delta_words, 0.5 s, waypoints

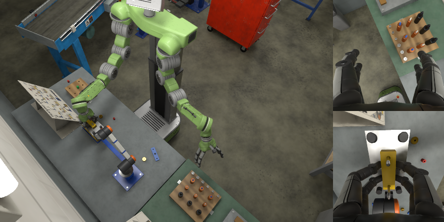R -467 1365 702, 0 100 1, 68 -1 73, 23, tips 19 -19 145, 18 20 146, -18 20 146, -18 -19 145. L 293 1244 419, 23 87 -45, -93 5 -37, 126, tips 18 74 147, 18 -74 147, -18 -74 147, -18 74 147. Base. Camera 1505, 3 86 51, 100 -4 0

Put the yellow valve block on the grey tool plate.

R down 2 tipaway 0 open 3t500498500i500502500m500502501r500498501 L right 0i500500500m500500500 B500500500
